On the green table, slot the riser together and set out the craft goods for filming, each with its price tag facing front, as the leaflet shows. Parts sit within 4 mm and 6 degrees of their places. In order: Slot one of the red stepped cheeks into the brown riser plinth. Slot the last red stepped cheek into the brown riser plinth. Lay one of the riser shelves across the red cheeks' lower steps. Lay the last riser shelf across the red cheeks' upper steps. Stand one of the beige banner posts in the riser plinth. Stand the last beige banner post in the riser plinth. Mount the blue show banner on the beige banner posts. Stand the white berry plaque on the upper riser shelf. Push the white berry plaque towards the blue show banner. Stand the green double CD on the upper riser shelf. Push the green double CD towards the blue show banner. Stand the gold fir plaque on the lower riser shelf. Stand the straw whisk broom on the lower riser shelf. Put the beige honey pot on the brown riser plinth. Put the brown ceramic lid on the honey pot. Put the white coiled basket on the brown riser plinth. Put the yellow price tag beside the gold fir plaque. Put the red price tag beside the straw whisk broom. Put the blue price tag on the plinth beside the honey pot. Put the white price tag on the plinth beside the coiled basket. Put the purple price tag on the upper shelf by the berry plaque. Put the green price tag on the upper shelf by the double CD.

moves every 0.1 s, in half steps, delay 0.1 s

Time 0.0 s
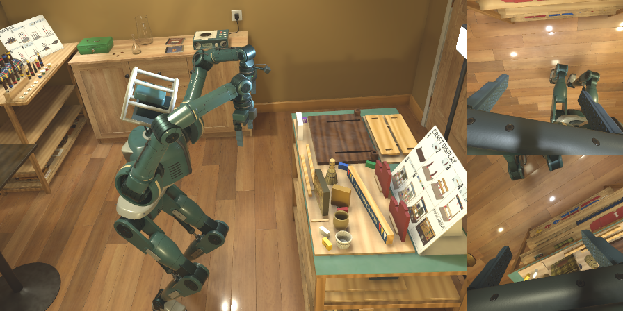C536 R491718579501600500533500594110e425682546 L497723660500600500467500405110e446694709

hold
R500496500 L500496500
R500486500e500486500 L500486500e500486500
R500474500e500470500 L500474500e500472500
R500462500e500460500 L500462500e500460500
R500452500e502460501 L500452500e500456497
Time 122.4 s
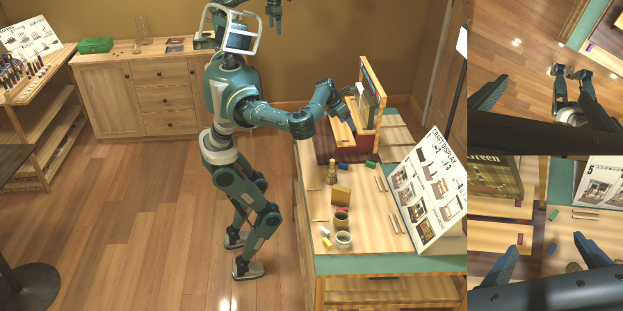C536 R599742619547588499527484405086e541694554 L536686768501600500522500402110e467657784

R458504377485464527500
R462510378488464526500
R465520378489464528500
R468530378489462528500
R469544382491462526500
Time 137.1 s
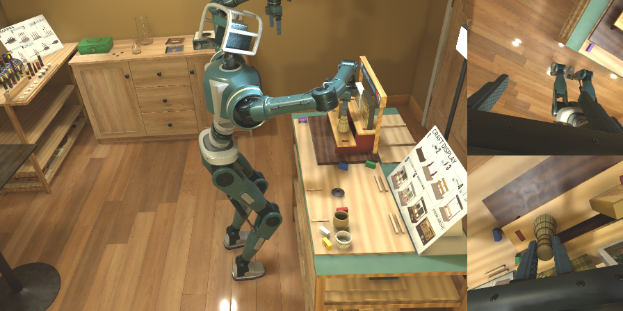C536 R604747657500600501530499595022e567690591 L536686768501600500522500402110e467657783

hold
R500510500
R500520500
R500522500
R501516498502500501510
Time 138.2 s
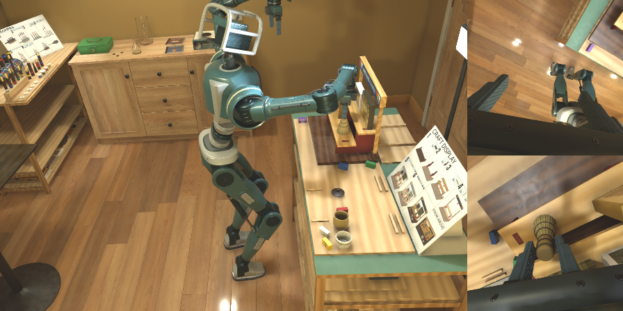C536 R604751658500600501530499595032e567692590 L536686768501600500522500402110e467657783

R501448498
R500438497
R498444490
R495444469
R490442444500502500500
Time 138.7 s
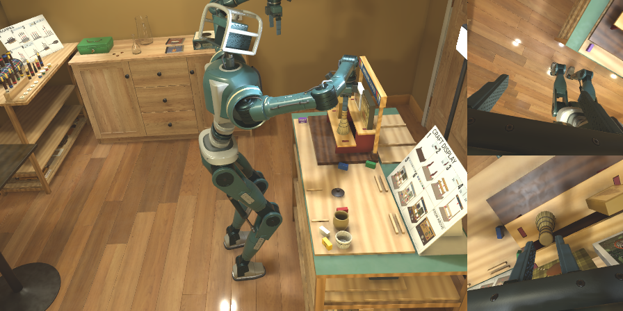C536 R604740657500600501530499595032e566688590 L536686768501600500522500402110e467657783

R482446419500504500500e462480436
R480456404500506500540
R478472394500506500540
R476488390500508500538
R476502390499508502500
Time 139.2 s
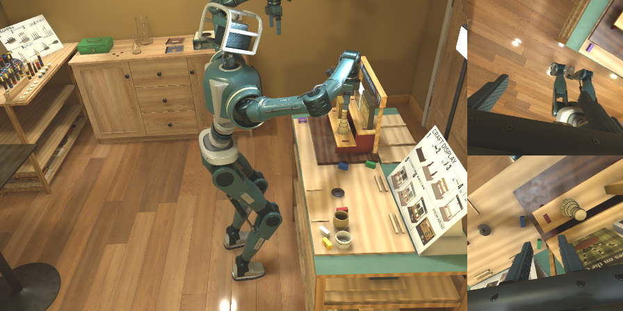C536 R599727635501600502534498594045e556685573 L536686768501600500522500402110e467657784

R474510391497508500500
R474518391497508500500
R475524394500508500500e434536438
R475530394500508500500e433538446
R475532394499508502500e431540451
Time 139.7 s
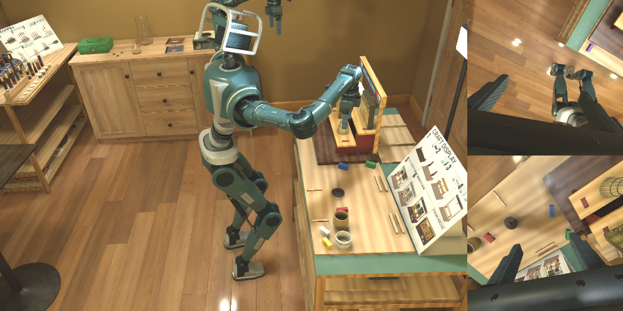C536 R593730605501600501541499591074e540694553 L536686768501600500522500402110e467657784

R475536394499506502500
R476536395500506500500
R475538397500506500500
R476540398499506502500
R476544398497506500500
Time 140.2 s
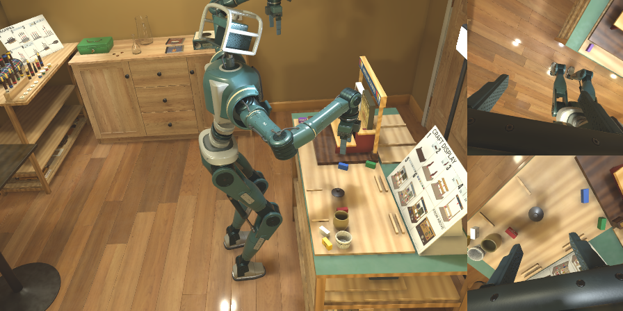C536 R587740576501600501546498589074e521707542 L536686768501600500522500402110e467657783

R476544398498506499500
R475546400500506500500
R475548400
R475552403498504499500
R477556407498504499500e464524499
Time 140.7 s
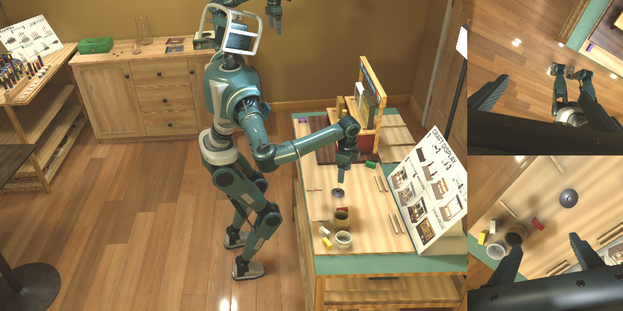C536 R580752548501600501551499586074e507715539 L536686768501600500522500402110e467657783

R479564414499504502500e476522500
R483568428500504500500
R488564453
R493552478
R498530493
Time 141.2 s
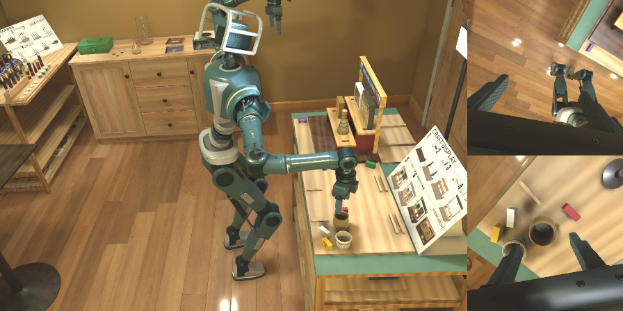C536 R575769527501600501554499584074e500720539 L536686768501600500522500402110e467657784

hold
hold
hold
hold
R502522501499502502500
R503546500
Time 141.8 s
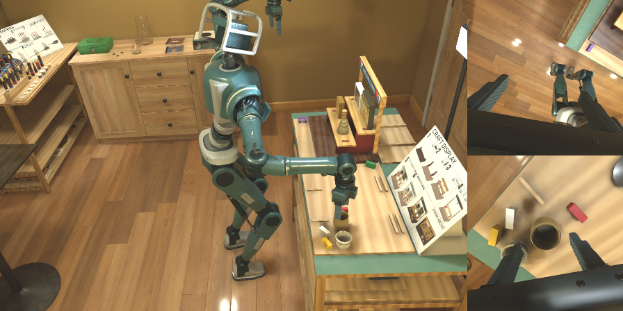C536 R575773527501600500553499585074e500720539 L536686768501600500522500402110e467657784

R501556498
R500550500
R499542502
R500534500
R500526500
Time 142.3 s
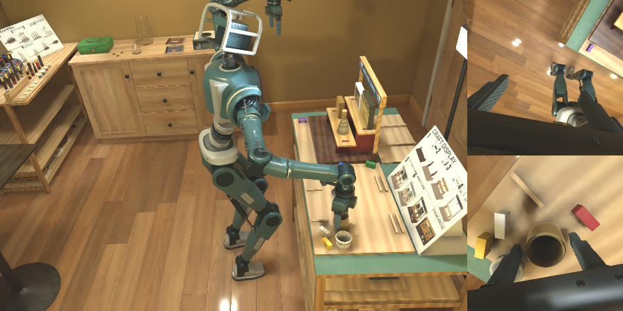C536 R575785527500600500554500584074e501718539 L536686768501600500522500402110e467657784

R500518500e499508502
R500510500e500506500
hold
hold
R502498501498500499480
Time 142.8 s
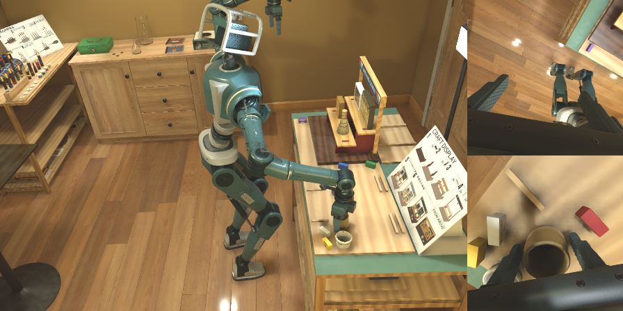C536 R575790526500600500554500584074e502719539 L536686768501600500522500402110e467657783

R500500500
hold
hold
hold
hold
R500476503500500500496
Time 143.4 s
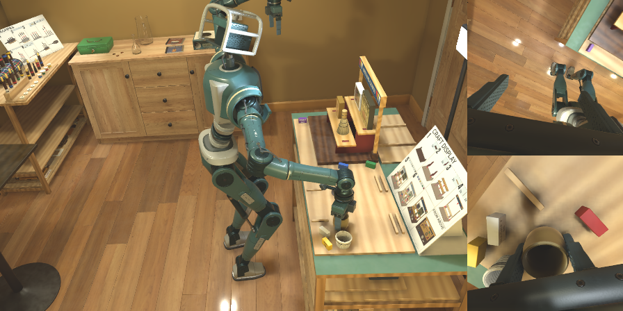C536 R575790526501600499554500584057e502719539 L536686768501600500522500402110e467657783

R501450511
R504434535
R503434561
R505442583e502508501
R506454597
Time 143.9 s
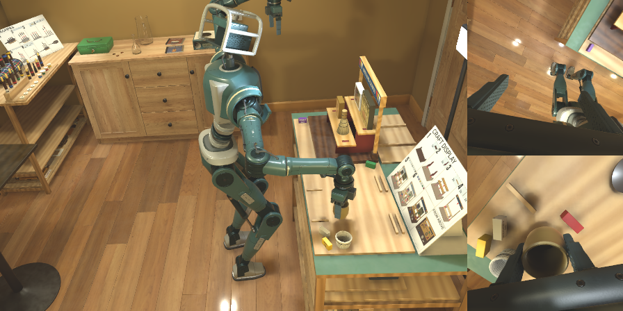C536 R576777534501600499554500584056e500719539 L536686768501600500522500402110e467657783

R505462605
R504470609
R504474609
R504476609
R503478610
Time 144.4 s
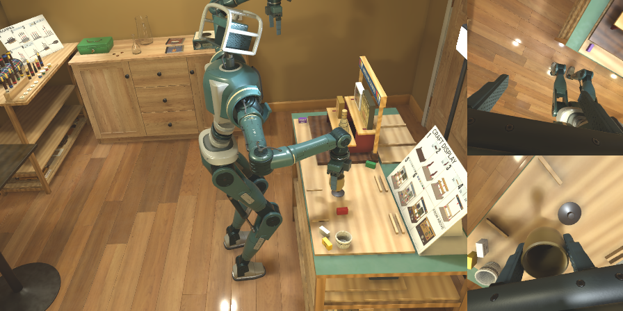C536 R577767562501600499554500584056e504717539 L536686768501600500522500402110e467657783

R503480610
R503482610
R503484610
R503484610e574462527
R501484609e578456532
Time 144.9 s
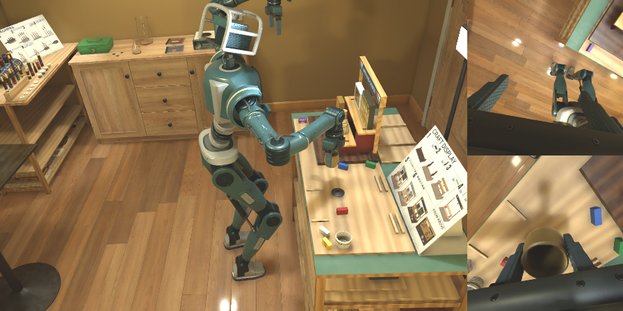C536 R577762592501600499554500584056e520710542 L536686768501600500522500402110e467657783

R501486609e583452545
R501488609e584454553
R504488609e584458564
R504490609e581462572
R503492610e577466579
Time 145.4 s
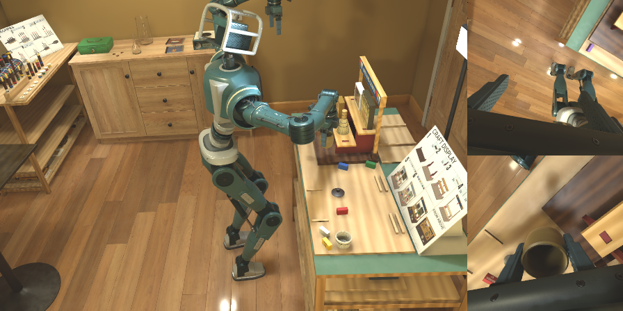C536 R577759622501600499554500584056e543697555 L536686768501600500522500402110e467657783

R503494610e572470588
R503498610e567476597
R503500610e559482598
R506502610e552488600
R506506610e545494604
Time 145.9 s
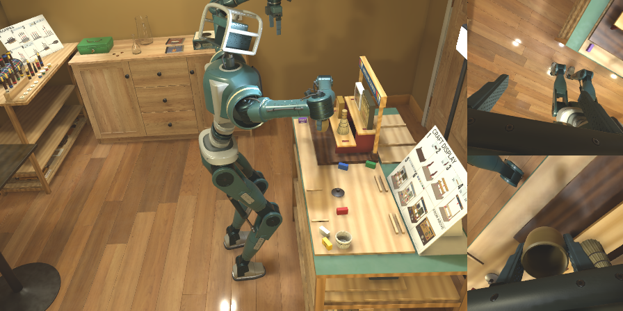C536 R578758652500600499554500584056e561690579 L536686768501600500522500402110e467657783

R506512610
R509518610
R510526608
R511534604
R513544598
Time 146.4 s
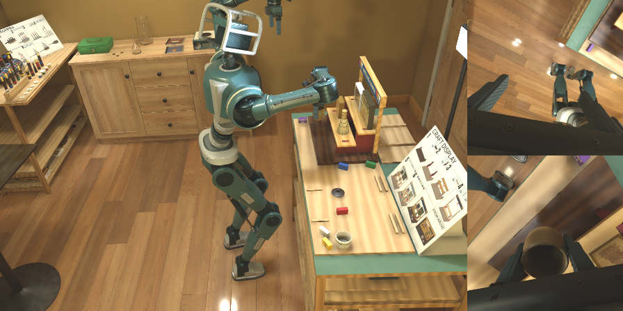C536 R579762682500600500554500584056e571691608 L536686768501600500522500402110e467657783

R516554590
R517558572e498534580
R515554553e496536563
R512546532e497532537
R508536512
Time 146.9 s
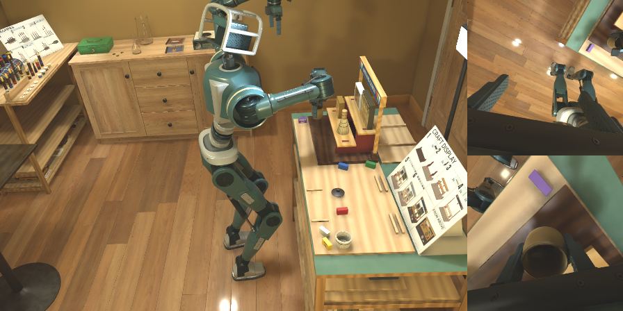C536 R581776704500600500554500584056e572701632 L536686768501600500522500402110e467657783

R504520501
hold
R500500500
hold
R500502500
R501510498
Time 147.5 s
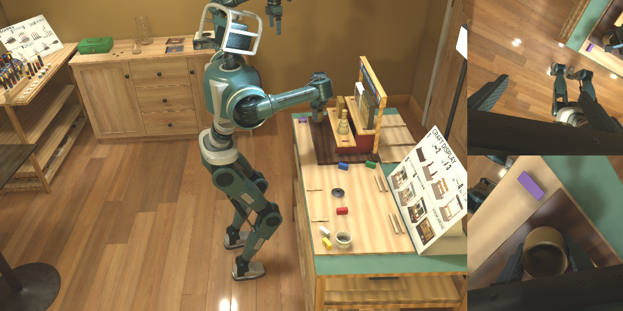C536 R582781706500600501554499584056e572704634 L536686768501600500522500402110e467657783

R503520500
R502520501
R500516500500498500511
R500508500
hold
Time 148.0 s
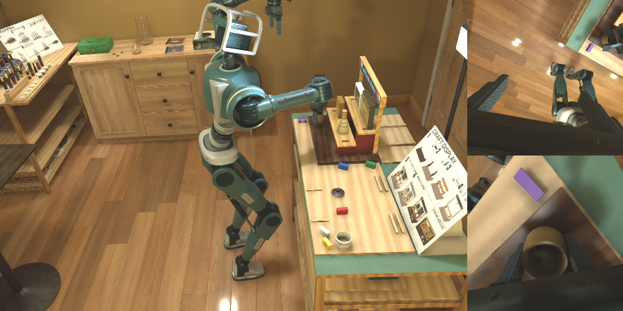C536 R583785706500600500553500585061e572707635 L536686768501600500522500402110e467657783

hold
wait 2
R500476500
R500450500
R501438498
R499438492
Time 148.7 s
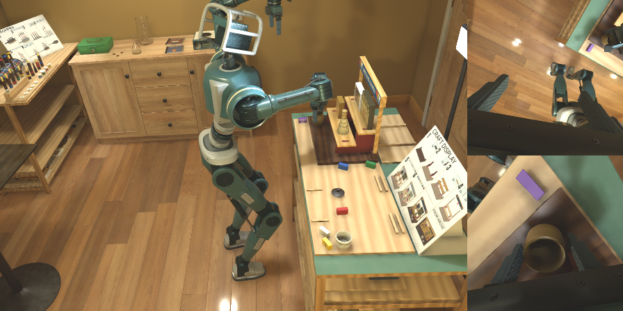C536 R583781706500600501553499585067e572704634 L536686768501600500522500402110e467657783

R499436473
R499434452
R500436429
R500442413500500500462
R499454402e491464403
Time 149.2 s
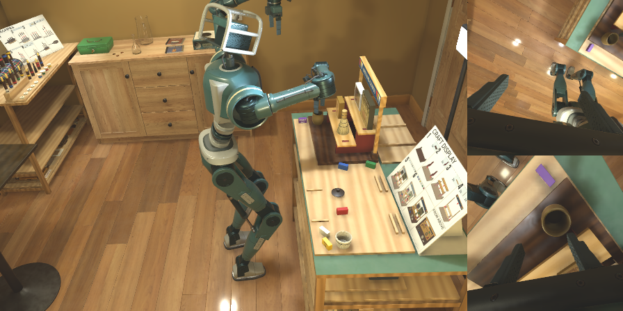C536 R583763696501600501553499585067e572694622 L536686768501600500522500402110e467657783

R497466395
R499476391
R500486389
R500494389
R500500389
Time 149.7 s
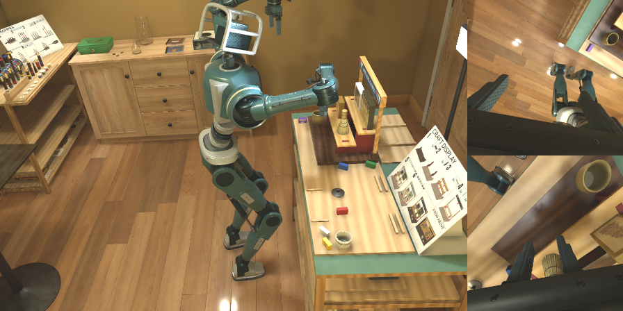C536 R583754668501600501553499585031e568689594 L536686768501600500522500402110e467657784

R498504388e453510404
R499508391e448512410
R497510392e444520415
R499512391e438526418
R497516390
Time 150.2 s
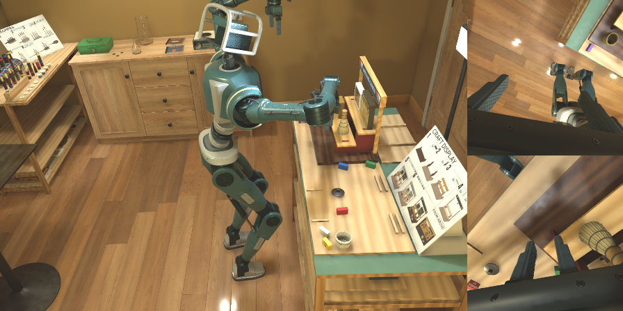C536 R583755638501600501553499585029e555692568 L536686768501600500522500402110e467657783

R497518392
R499520391
R497522392
R496526394
R497530395
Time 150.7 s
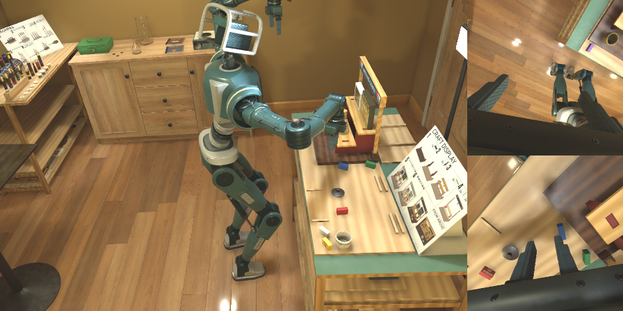C536 R583760608501600501553499585029e535702549 L536686768501600500522500402110e467657784

R497534395
R498538398500502500500
R497548408
R497556424
R498558451
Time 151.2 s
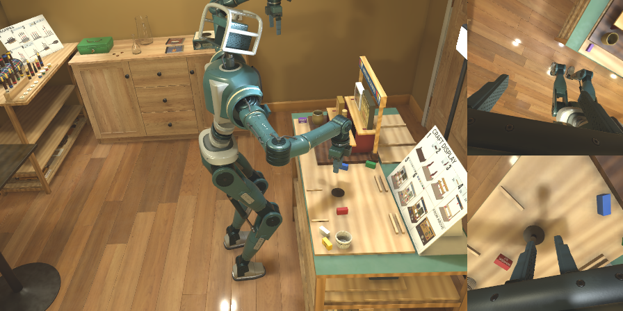C536 R583771581501600501554499584029e517711541 L536686768501600500522500402110e467657783

R500550476
R499528492
hold
R500500500
hold
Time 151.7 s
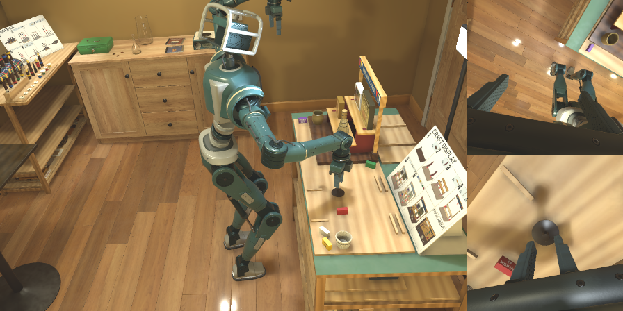C536 R582781573501600500554499584029e515712540 L536686768501600500522500402110e467657783

R502500501
hold
hold
R502500501
hold
hold
